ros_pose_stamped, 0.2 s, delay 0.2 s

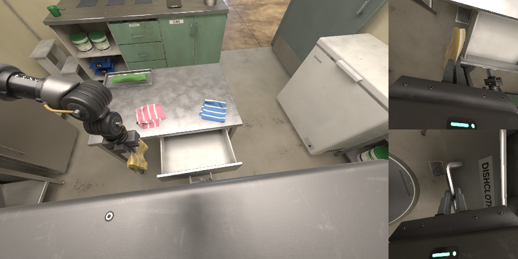R 239 -64 727, 64 28 -71, 74 2 67, 12. L 358 224 992, 0 0 -100, 0 -100 0, 4. Base. Head -7 60. Camera 117 -8 1535, 49 -6 -87, -12 -99 0
right_pose: {position: {x: 0.2394, y: -0.0644, z: 0.7274}, orientation: {x: 0.610, y: 0.697, z: 0.342, w: 0.162}}
right_gripper: {position: 0.0117}
left_pose: {position: {x: 0.3584, y: 0.2244, z: 0.9924}, orientation: {x: 1.000, y: 0.001, z: -0.001, w: 0.001}}
left_gripper: {position: 0.0038}
base: {forward: 0.0000, left: 0.0000, turn_left: 0.000}
head: {pan: -0.122, tilt: 1.050}

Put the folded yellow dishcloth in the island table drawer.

right_pose: {position: {x: 0.2314, y: -0.0638, z: 0.7273}, orientation: {x: 0.610, y: 0.697, z: 0.341, w: 0.162}}
right_gripper: {position: 0.0058}
left_pose: {position: {x: 0.3578, y: 0.2247, z: 0.9928}, orientation: {x: 1.000, y: 0.000, z: -0.001, w: 0.001}}
left_gripper: {position: 0.0035}
